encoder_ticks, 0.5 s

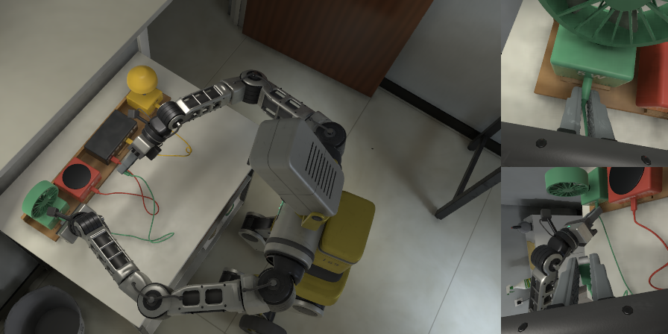R joints 77 26 -69 89 -99 50 -113, 561 46 220, 38 72 -57, 5 -64 -77, 15. L joints 73 28 -80 57 -117 50 -156, 690 210 36, 57 -10 -82, -16 -99 0, 10. Torso joints 329. Base. Camera 167 491 1516, 5 -42 -91, -93 -36 12
2927,2339,1268,3056,920,2620,757,15,2877,2371,1135,2693,717,2615,275,10,329,0,0,2048

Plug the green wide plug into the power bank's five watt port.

2927,2339,1268,3056,920,2620,757,0,2877,2374,1135,2697,717,2615,275,23,330,0,0,2048
